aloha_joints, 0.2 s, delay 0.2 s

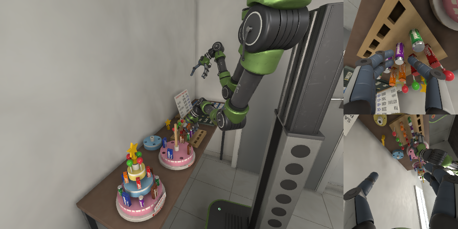R joints 57 16 131 -132 107 19, 409 -439 1262, 31 53 -79, -87 50 0, 100, tips 0 -59 146, 12 58 147, -12 58 147. L joints -61 18 69 -42 -75 -78, 411 -222 903, 13 -23 -97, 87 49 0, 29, tips 0 24 146, 12 -23 147, -12 -22 147. Torso joints 785. Base. Camera 172 773 1514, 32 -85 -42, -94 -34 -5
[-1.058, 0.306, 1.196, -0.726, -1.316, -1.354, 0.23, 0.000, 0.024, 0.146, 0.012, -0.023, 0.147, -0.012, -0.022, 0.147, 0.989, 0.271, 2.280, -2.302, 1.875, 0.334, 0.79, 0.000, -0.059, 0.146, 0.012, 0.058, 0.147, -0.012, 0.058, 0.147, 0.785, 0.000, 0.000, 0.000]

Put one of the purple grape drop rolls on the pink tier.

[-1.059, 0.307, 1.179, -0.729, -1.304, -1.341, 0.24, 0.000, 0.024, 0.146, 0.012, -0.023, 0.147, -0.012, -0.022, 0.147, 0.989, 0.271, 2.280, -2.302, 1.875, 0.334, 0.79, 0.000, -0.060, 0.146, 0.012, 0.058, 0.147, -0.012, 0.058, 0.147, 0.785, 0.000, 0.000, 0.000]
